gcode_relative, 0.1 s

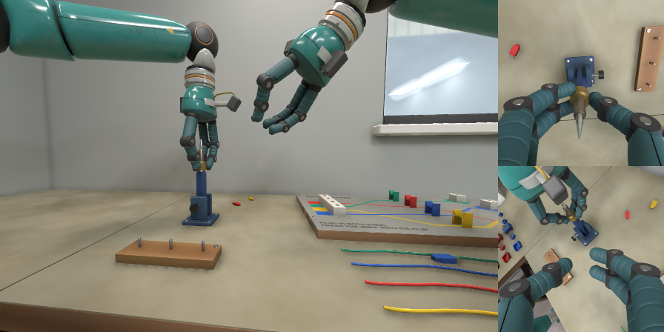R 515 19 184, 19 65 -74, 75 -58 -32, 19, tips 0 -19 146, 12 18 147, -12 17 146. L 556 156 106, 0 1 -100, -99 12 0, 12, tips 0 16 145, 12 -14 146, -12 -12 145. Base. Camera 188 11 123, 99 12 -6, 12 -99 0

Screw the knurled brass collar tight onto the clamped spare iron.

T1 G91 G1 X0.0 Y0.0 Z0.0 A0.0 B0.0 C0.0 S19.4
T2 G91 G1 X0.2 Y0.6 Z0.2 A0.0 B0.0 C3.7 S15.8
T2 M100 (thumb) 0.0 2.9 0.5
T2 M100 (index) 0.0 -1.3 0.1
T2 M100 (middle) 0.0 -1.7 0.2
